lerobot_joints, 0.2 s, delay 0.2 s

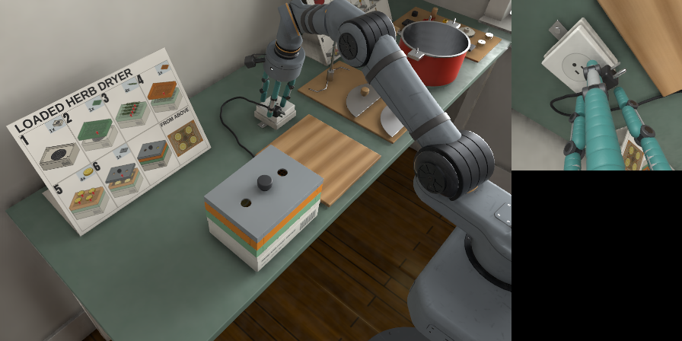R joints 7 7 59 55 -14 65 54, 753 -135 77, 20 1 -98, -98 -4 -20, 52. Torso joints 730. Base. Camera 104 610 888, 46 -48 -74, -72 -69 0
{"j1.pos": 6.6, "j2.pos": 7.4, "j3.pos": 58.5, "j4.pos": 55.1, "j5.pos": -13.7, "j6.pos": 64.6, "j7.pos": 54.0, "grip.pos": 41, "t1.pos": 729.8, "forward.pos": 0.0, "left.pos": 0.0, "turn_left.pos": 0.0}

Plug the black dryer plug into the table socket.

{"j1.pos": 4.9, "j2.pos": 6.9, "j3.pos": 58.8, "j4.pos": 54.7, "j5.pos": -19.2, "j6.pos": 64.6, "j7.pos": 56.4, "grip.pos": 41, "t1.pos": 729.8, "forward.pos": -0.1, "left.pos": 0.0, "turn_left.pos": 0.0}
